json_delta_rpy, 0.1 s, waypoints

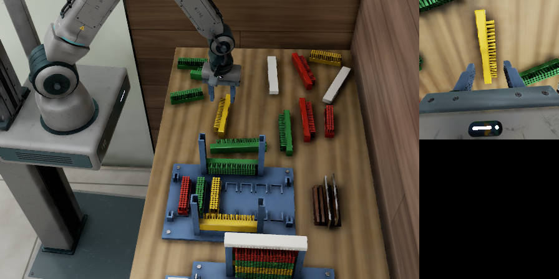R 471 187 884, 0 0 -100, -100 3 0, 52. Base. Camera 636 -889 1928, -13 65 -75, 99 15 -4

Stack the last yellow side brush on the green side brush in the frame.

{"arm": {"position": {"x": -2.7, "y": 3.4, "z": -4.5}, "rotation": {"roll": 0.1, "pitch": 0.0, "yaw": 0.0}}}
